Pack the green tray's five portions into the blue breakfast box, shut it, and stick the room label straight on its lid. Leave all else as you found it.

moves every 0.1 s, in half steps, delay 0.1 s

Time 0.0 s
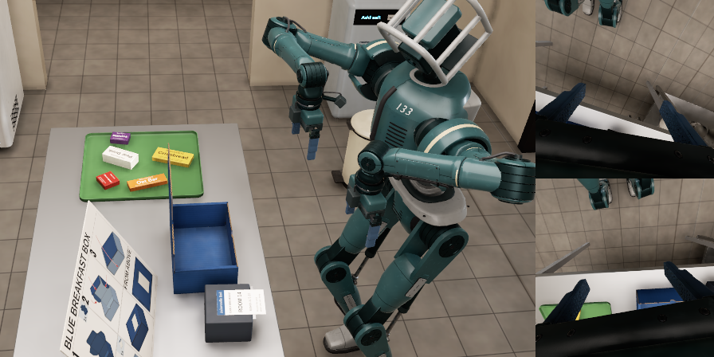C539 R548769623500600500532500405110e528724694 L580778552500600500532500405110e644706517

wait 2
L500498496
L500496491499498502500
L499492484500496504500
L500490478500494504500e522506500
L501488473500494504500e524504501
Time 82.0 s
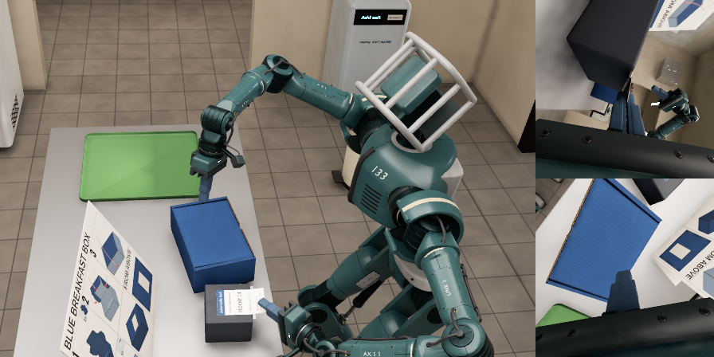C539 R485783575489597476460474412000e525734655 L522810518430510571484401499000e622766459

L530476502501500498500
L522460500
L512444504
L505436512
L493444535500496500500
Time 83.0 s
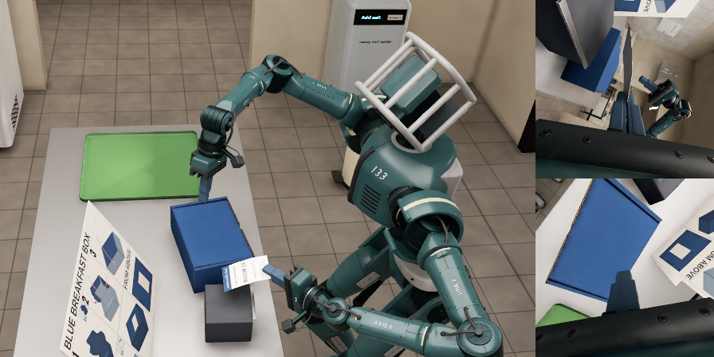C539 R485783575489597477460474412000e525734655 L523793530427511568482402498000e628766460

L487500529500496500500
L489500530
L490502528500498500500
L490500528
L488498527500498500500
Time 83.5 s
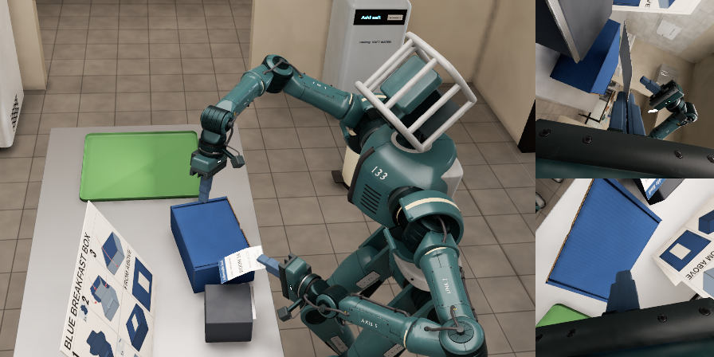C539 R485783575489597477460474412000e525734655 L519793538425511565483402497000e617765459

L488498527500496500500
L488500527
L485500533500496500500
L474498554502492501500
L464498573500490500500
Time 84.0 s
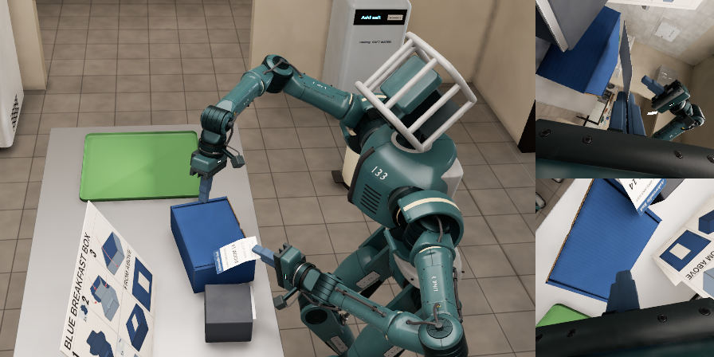C539 R485783575489597477460474412000e525734655 L515792545423511563483402496000e608763459

L459502578498488499500e369470539
L461502579498488499500
L462500581500488500500
L461502579500490500500
L465510570500490500500
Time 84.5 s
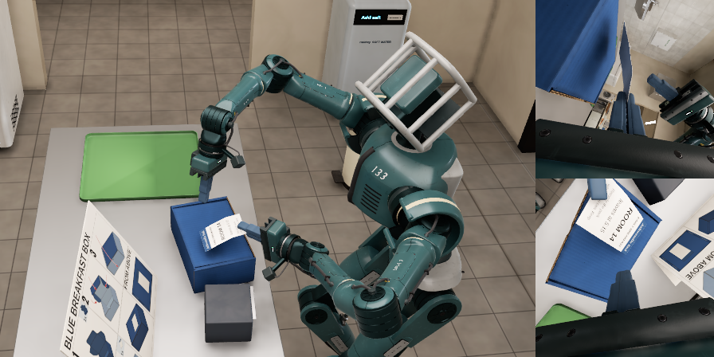C539 R485783575489597477460474412000e525734655 L504792569416511553484401495000e568755476

L475522552500492500500
L488534532
L497542514500498500500
L501544503
L502536501
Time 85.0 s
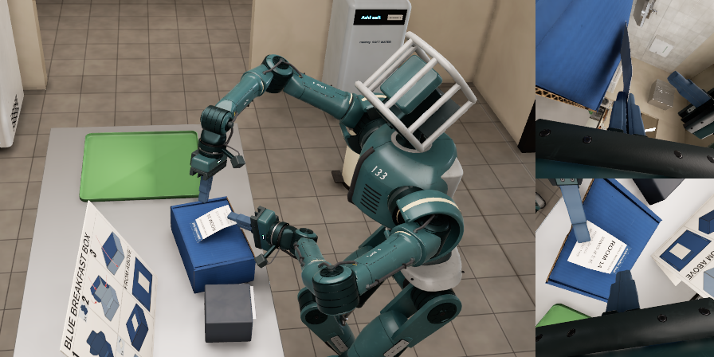C539 R485783575489597477460474412000e525734655 L499799579414511549484401494000e557760485

L503522499
hold
L500500500
hold
R498510499503500499500
R492536494508500497500 L497500496
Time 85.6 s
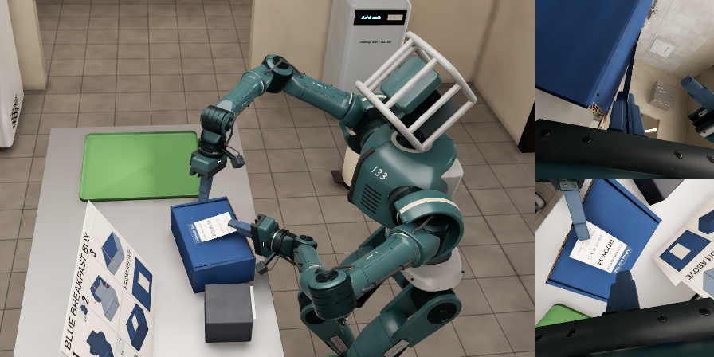C539 R484783575489597477460474412000e525734654 L499804579414511549484401494000e557763486

R488564489514500494500 L495500493
R484584487518502491500 L497500494
R483586489518502491500
R489564492513500493500
R495542497506500497500
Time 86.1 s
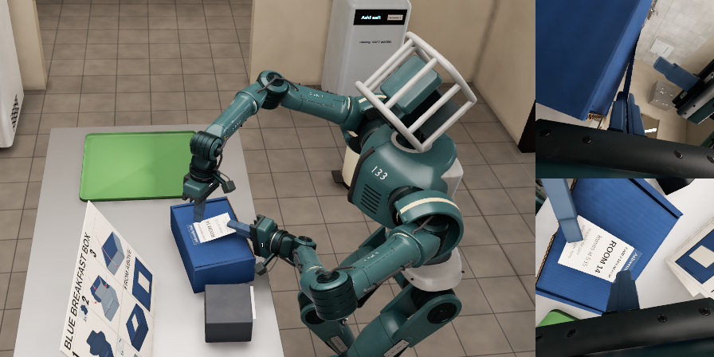C539 R481800573495599489459488410000e522742644 L499804578414511549484401494000e557763485

R498530499
R498526499
R498526499
R500522500
R500514500
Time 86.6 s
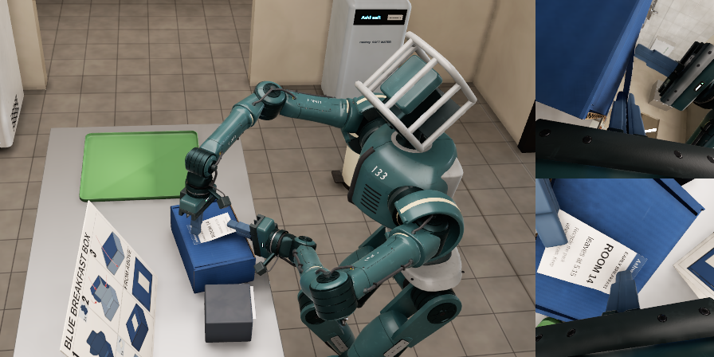C539 R480809572497600492459491409000e521747641 L499804578414511549484401494000e557763485

hold
hold
R500512500 L500496500500500500514
R500510500 L500492500
R500508500 L500492500
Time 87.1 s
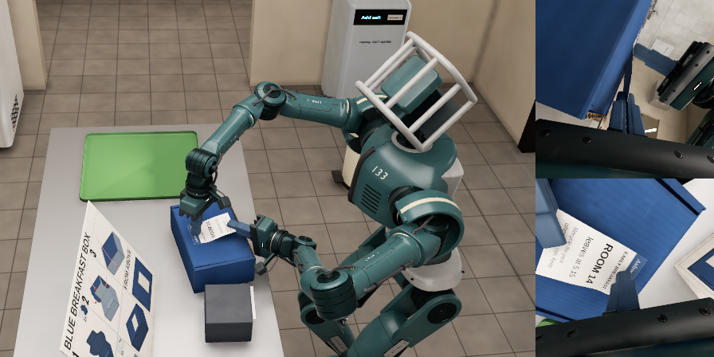C539 R480809572496600492459491409000e521747641 L499803578414511549484401494009e557763485

L503496499
L520500506
L539502512
L552502516
L553502519
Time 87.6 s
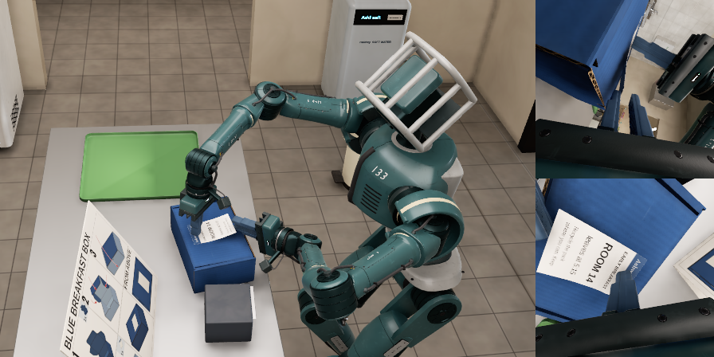C539 R480809572496600492459491409000e521747641 L504803579414511549484401494014e557763485

L543518518
L527534517
L507542513
L491542509
L482530500
